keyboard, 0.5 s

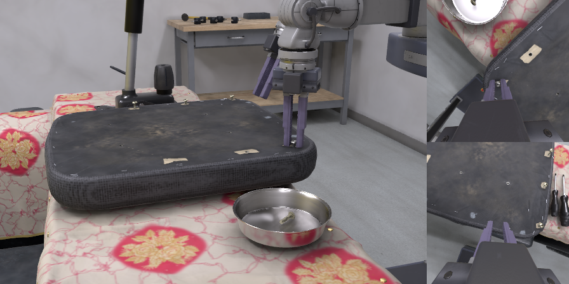R 114 266 1157, -42 88 -22, -47 0 88, 22. L 150 294 874, 0 100 0, -93 0 37, 12. Camera 378, 0 32 95, 100 1 0

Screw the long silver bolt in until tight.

L> s1 e60 x3
